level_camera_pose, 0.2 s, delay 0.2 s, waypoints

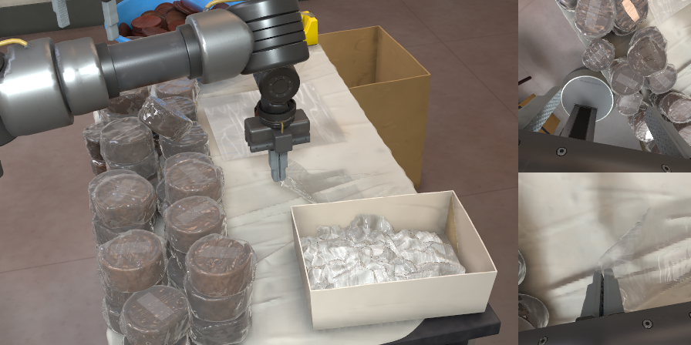R 4 808 1166, 0 100 3, 97 -1 26, 2. L -328 538 1257, 0 100 0, 84 0 -54, 110. Camera 1617, -2 57 82, 100 4 0
R501702541500600503597499526002 L418635564500600500584500446110

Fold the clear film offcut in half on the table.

R497696541500600502597500525000 L418634564
